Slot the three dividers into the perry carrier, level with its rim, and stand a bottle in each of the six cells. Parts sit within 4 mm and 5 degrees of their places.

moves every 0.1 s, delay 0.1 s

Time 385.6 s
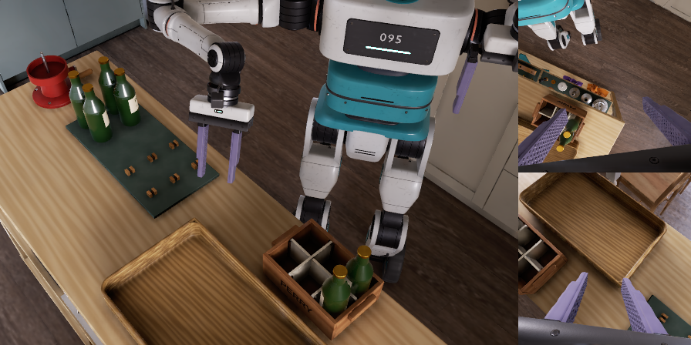C549 R469729449488590459405500530057e440682543 L607674437500600500597500477128e666625478

R459500536501512500500
R459500537501512500500
R459501537501511500500
R459500536500511500500
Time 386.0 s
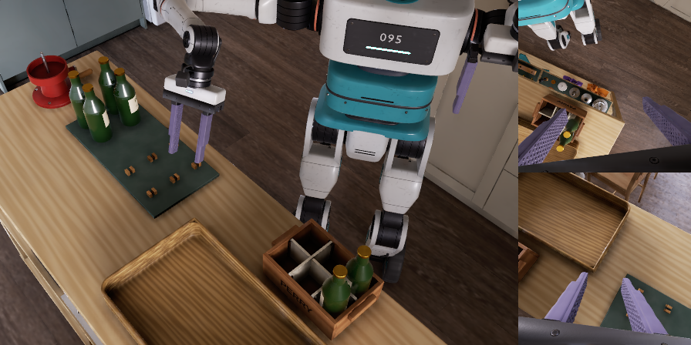C549 R450729465481591463411500546057e442683563 L607674437500600500597500477128e666625478

R459500536500512501500e510505536
R460500537501512501500e511507532
R459500536501512500500e512506529
R459500536500512500500e513504527 Le500499500
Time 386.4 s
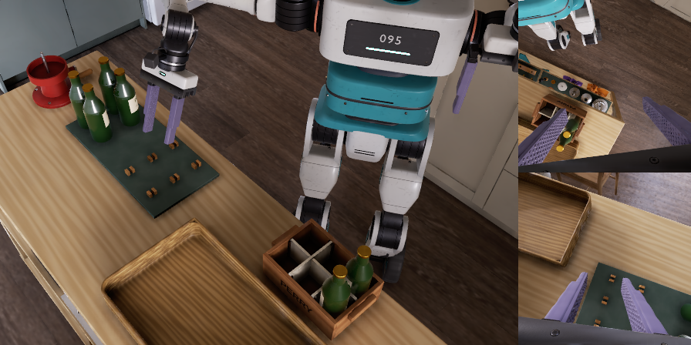C549 R432729481474591467421500561057e447685578 L607674437500600500597500477128e666626478

R459500537500512501500e513503523
R459500537500512501500e513503522
R460500537501512500500e510503516
R460500537501512500500
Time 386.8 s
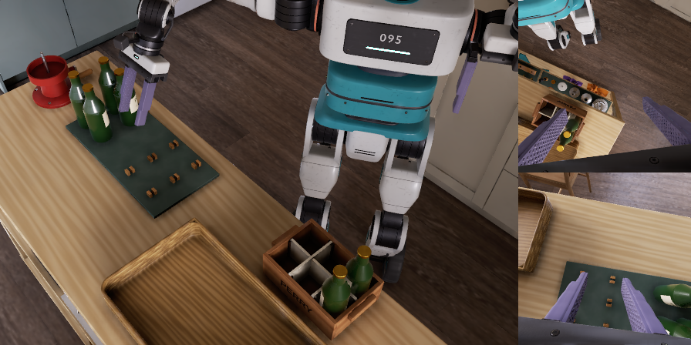C549 R414729497469591471434501575057e453687588 L607673437500600500597500477128e666625478

R459500537500512501500
R459500537500512501500
R460500537500511500500e504502505
R460500536500511500500e503502504
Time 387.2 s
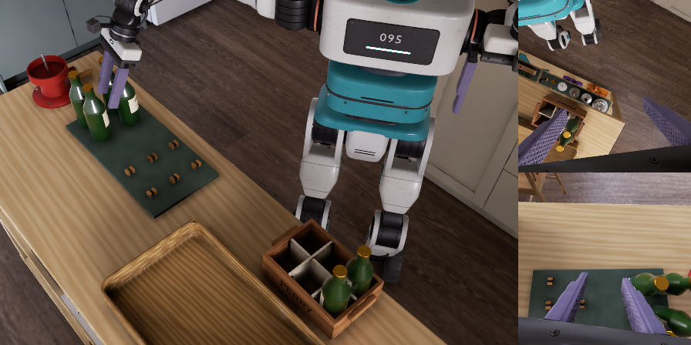C549 R396729514464591478448500585057e456687592 L607674437500600500597500477128e666625478

R463502534500511501500e500500500
R467503530501510501500
R476506522501507501500
R485508514500505501500
